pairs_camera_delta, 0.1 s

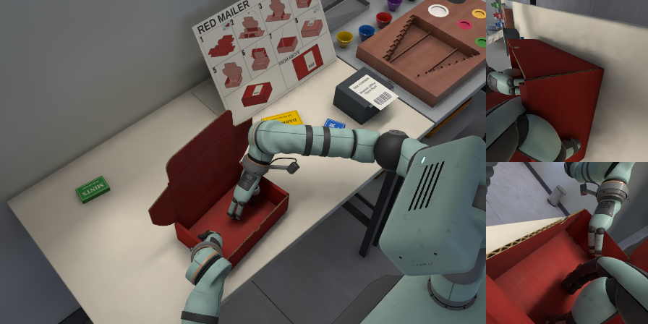R 7 115 1288, 1 60 80, -64 62 -45, 39, tips 13 16 105, 18 67 105, 4 68 105. L -109 198 1213, -61 17 77, -60 55 -59, 4, tips 13 -33 102, 15 -49 103, 3 -49 103. Base. Camera 1116, -1 -60 -80

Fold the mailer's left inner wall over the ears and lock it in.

R: position x=+1 y=+3 z=+8 rotation rx=+0.2 ry=+0.4 rz=-0.2 grip=+3 thumb thumb_x=+0 thumb_y=-5 thumb_z=+0 index index_x=+0 index_y=-2 index_z=+0 middle middle_x=-1 middle_y=-2 middle_z=+1 | L: position x=-1 y=+1 z=+1 rotation rx=+4.0 ry=+1.5 rz=-0.6 grip=-4 thumb thumb_x=+3 thumb_y=-22 thumb_z=-11 index index_x=+2 index_y=+14 index_z=-6 middle middle_x=+0 middle_y=+6 middle_z=-3 | base forward=+0 left=+0 turn_left=+0.0
